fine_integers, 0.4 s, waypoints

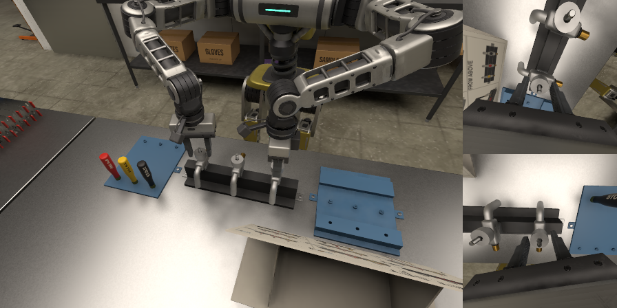R 494 -97 981, 0 0 -100, 37 -93 0, 43. L 468 122 982, 1 0 -100, -97 -23 -1, 43. Base. Camera 896 223 1498, -60 -33 -73, -40 91 -8
49447,-9678,98135,-30841,-5864,-17,4271,46845,12207,98159,-24592,19516,-111,4268,0,0,0

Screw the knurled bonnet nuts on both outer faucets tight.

49453,-9657,98151,-30841,-5864,-17,20,46866,12204,98192,-24542,19588,-122,2257,-3,1,-1
